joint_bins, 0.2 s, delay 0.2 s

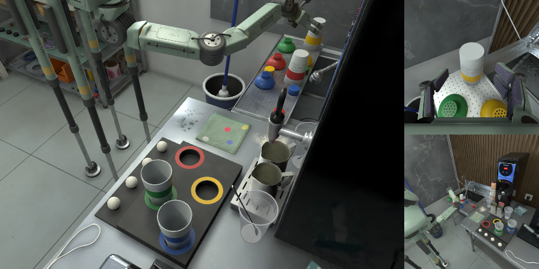R joints -14 83 -74 66 -116 48 15, 765 636 916, 34 74 -58, 91 -42 0, 94. Torso joints 610. Base. Camera 1066 -709 1578, -37 57 -73, 84 55 0

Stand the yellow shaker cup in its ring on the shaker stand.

110 128 131 95 138 119 108 199 128 128 128 128
